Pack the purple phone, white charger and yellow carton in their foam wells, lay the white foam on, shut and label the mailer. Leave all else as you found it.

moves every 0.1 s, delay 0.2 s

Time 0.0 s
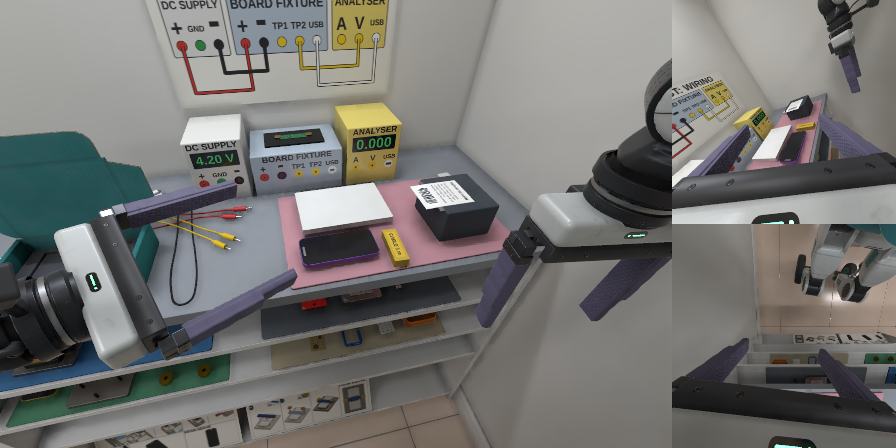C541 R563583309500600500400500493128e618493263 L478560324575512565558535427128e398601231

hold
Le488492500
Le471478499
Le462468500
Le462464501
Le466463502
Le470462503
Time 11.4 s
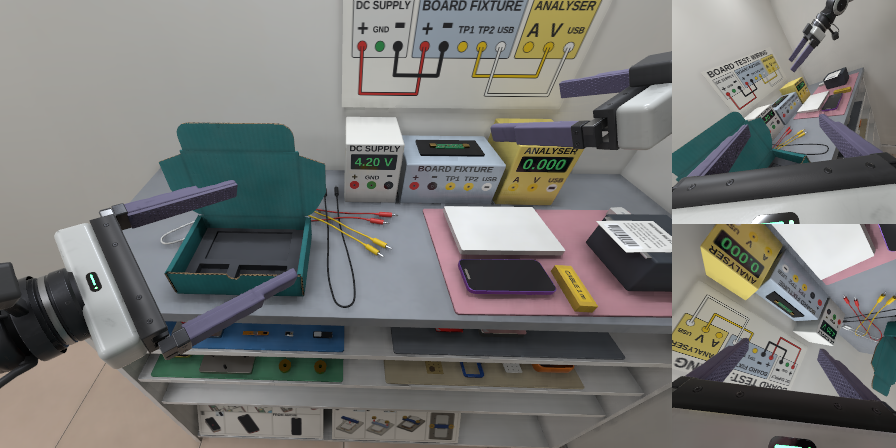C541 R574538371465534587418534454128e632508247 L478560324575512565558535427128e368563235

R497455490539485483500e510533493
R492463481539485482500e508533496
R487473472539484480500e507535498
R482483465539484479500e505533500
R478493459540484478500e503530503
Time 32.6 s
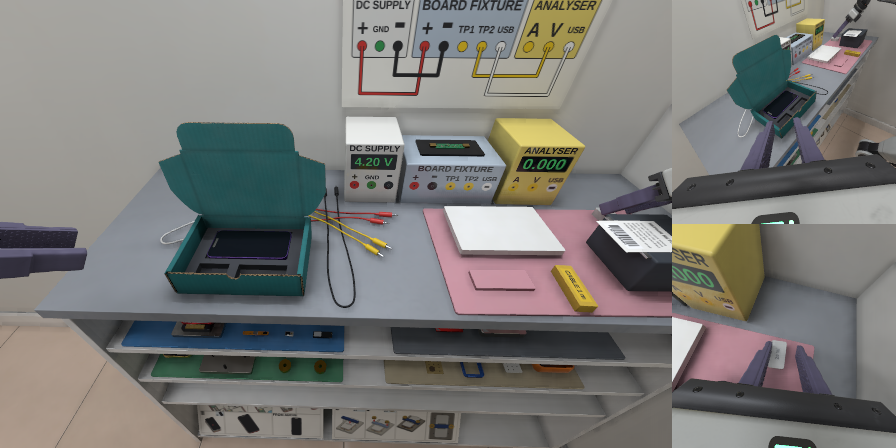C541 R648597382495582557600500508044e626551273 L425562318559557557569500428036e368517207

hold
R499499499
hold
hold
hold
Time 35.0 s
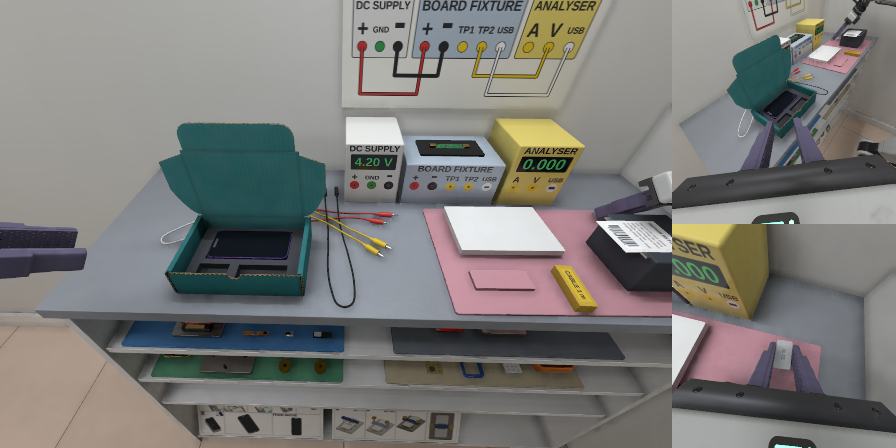C541 R645601382494582557600501509030e626553272 L425562318559557557569500428036e368517207

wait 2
R500488499
R500475497
R500463495
R497459494500499500500
R488459493500497500500
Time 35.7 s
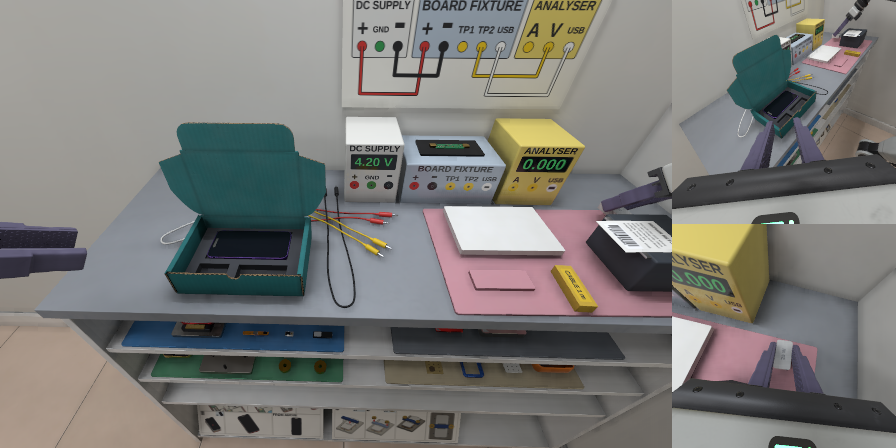C541 R645592381494582557600500509029e627550272 L425562318559557557569500428036e368517207

R478464492500495500500
R463476491500493500500
R452489490500490500500
R446497490500488501500
R445500490500488501500
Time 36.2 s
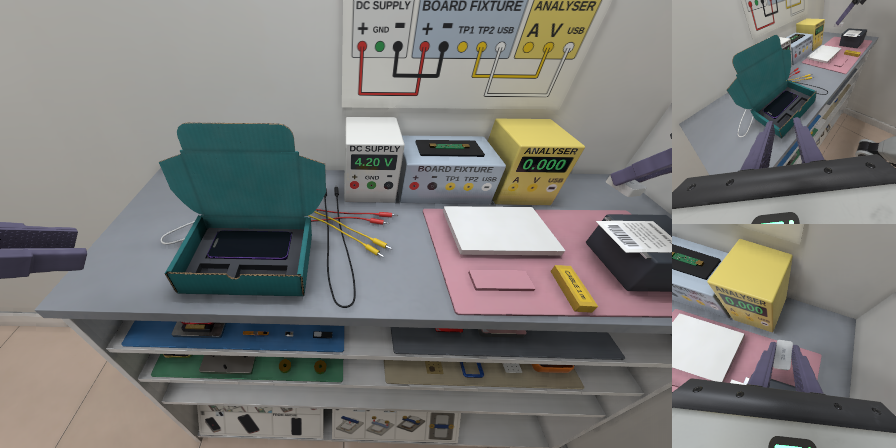C541 R633576377490582557598500517029e629546269 L425562318559557557569500428036e368517207

R444501490499488501500
R444501490499487501500e500499500
R444501490500487501500e499499503
R445500490500488500500
R445501489500488500500
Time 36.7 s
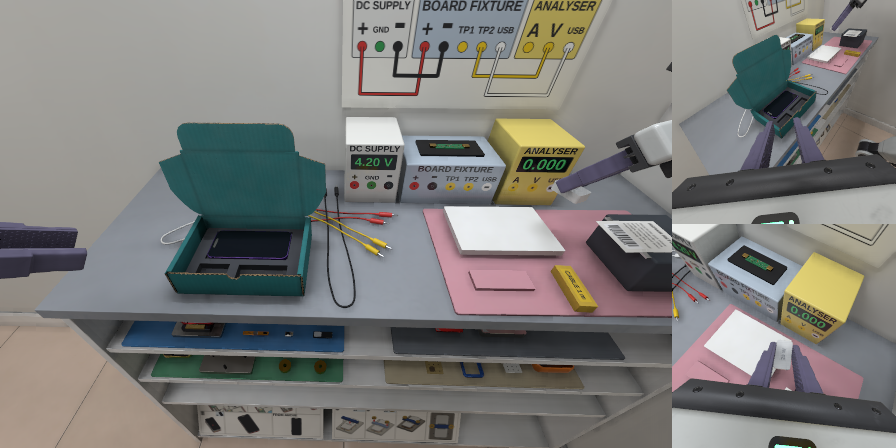C541 R600576371476582553591500541029e631546266 L425562318559557557569500428036e368517207

R445500490500488501500
R445501490500488501500
R445500490500488501500
R445500489500488500500
R446500489499488500500
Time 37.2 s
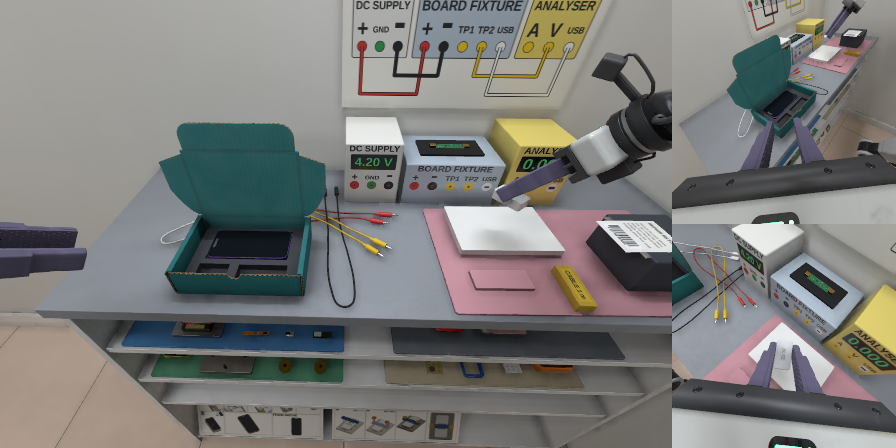C541 R570576365465582546580500560029e627549273 L425562318559557557569500428036e368517207

R446500489500488500500
R446500489500488501500
R446500489500488501500
R446500490500488500500
R445501489500489500500
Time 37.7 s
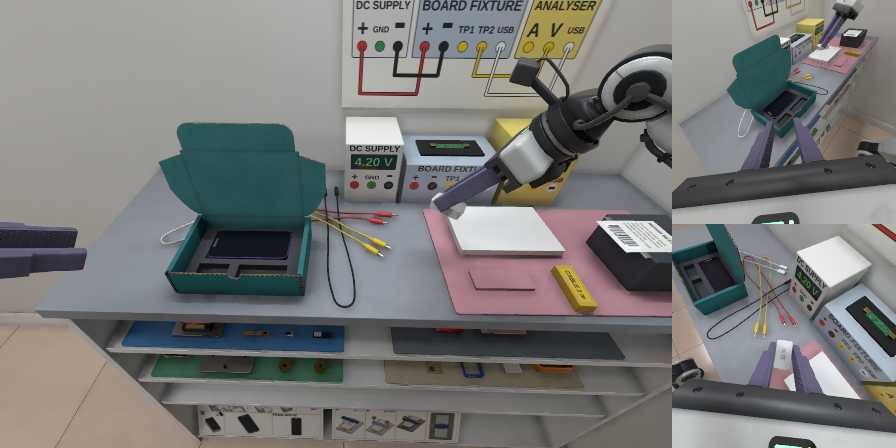C541 R541576359456582537564500577029e617553285 L425562318559557557569500428036e368517207

R446500489500489501500
R446500489500488501500
R446500489500488500500
R446500489501488500500
R447500489501488501500
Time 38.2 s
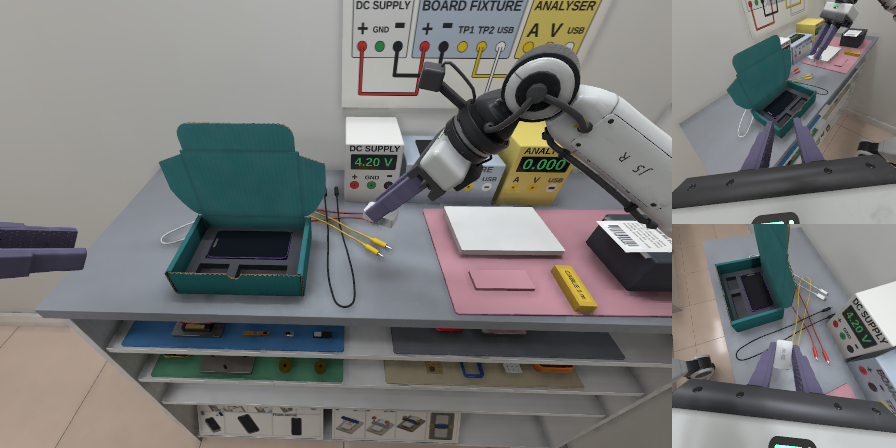C541 R511577353449582526546500589029e601555298 L425562318559557557569500428036e368517207

R447500489500489501500
R447500489500489500500
R446500489500489500500
R446500488501488501500
R447500488501488501500
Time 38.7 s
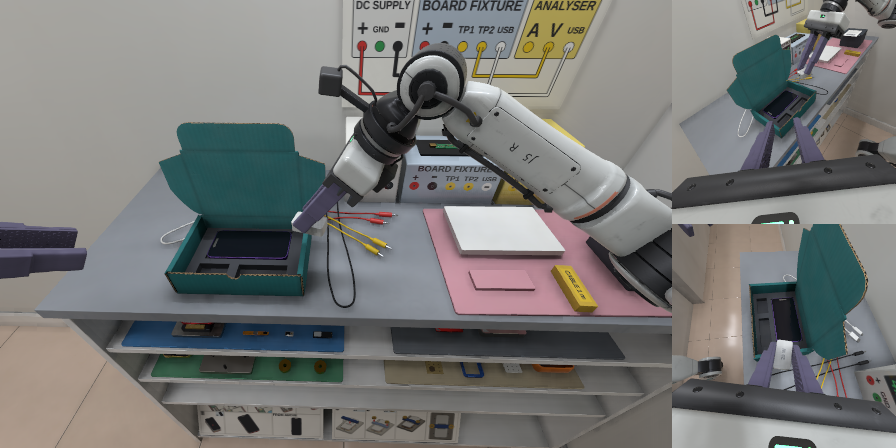C541 R485577348445582516527500596029e585554306 L425562318559557557569500428036e368517207

R448500489500489500500
R448505490500490500500
R450510491501491501500
R459521495501495501500
R470530499
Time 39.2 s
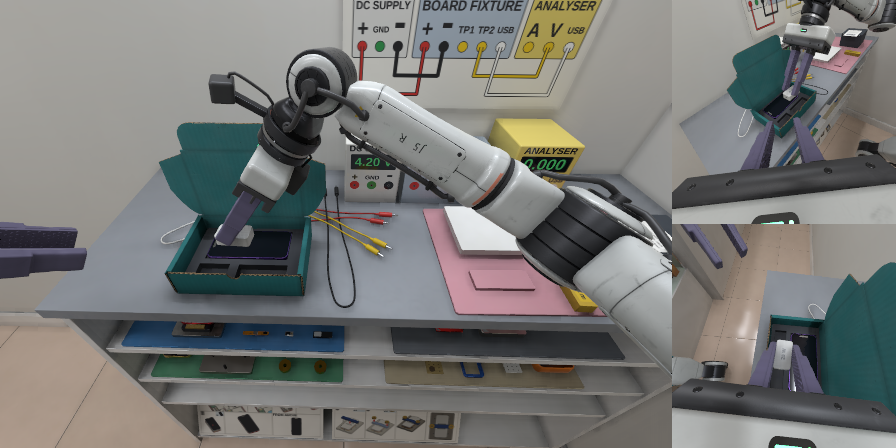C541 R456579342443582503506500600029e560551310 L425562318559557557569500428036e368517207

R484531501500500501500
R495525501
R500514500
R501504500
hold
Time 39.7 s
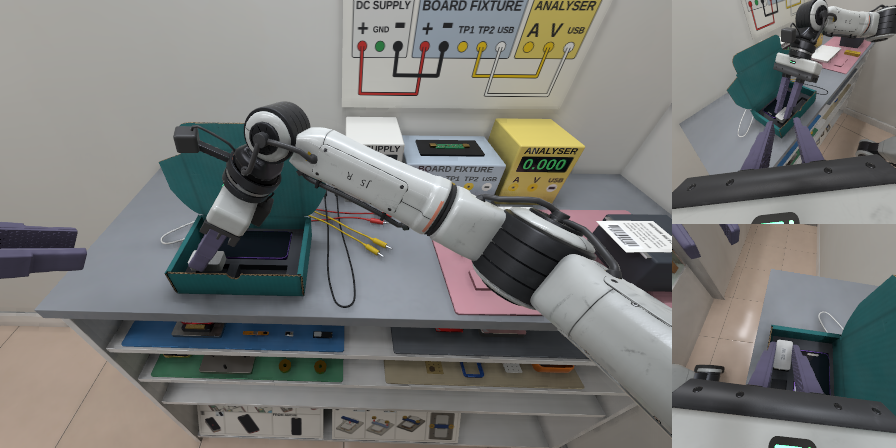C541 R444592341442581502503500600029e549556308 L425562318559557557569500428036e368517207

hold
R500505501500500499500
R500509501
R500507500
hold
hold
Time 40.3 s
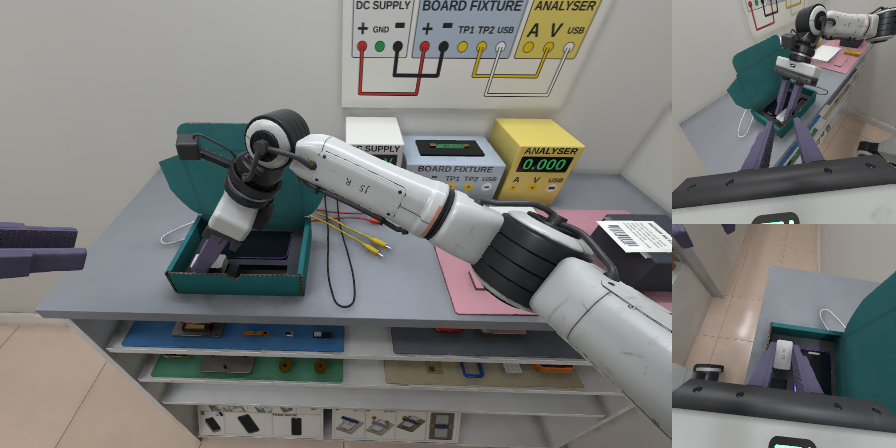C541 R445595341443582502503500600029e549557308 L425562318559557557569500428036e368517207

hold
R500501500500499500500
R500503500
R499504500
R499504500
R500503500
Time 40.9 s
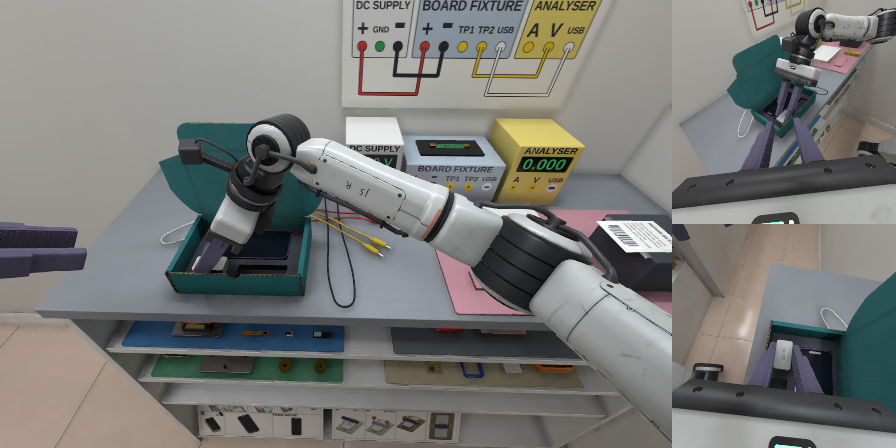C541 R445596341443582501503500600029e549557308 L425562318559557557569500428036e368517207

hold
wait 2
R500500500500500500514
R500500500500500500506
hold
hold
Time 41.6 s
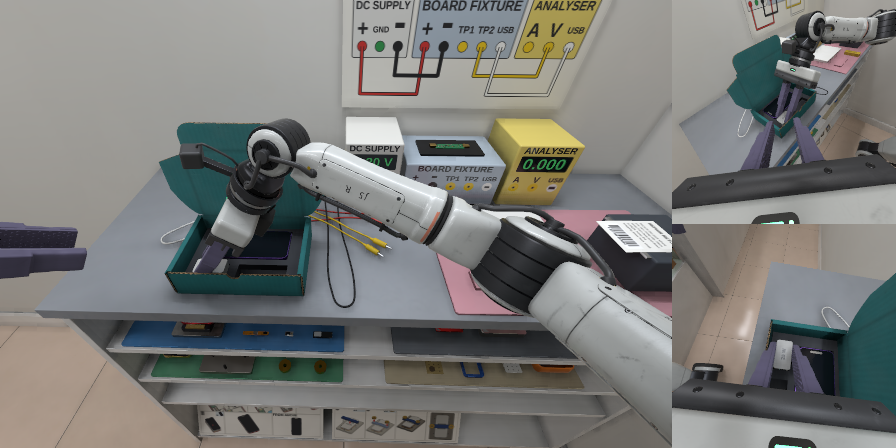C541 R445597341443582502502500600029e549558308 L425562318559557557569500428036e368517207

hold
hold
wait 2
R500490501
R502479501
R508469500
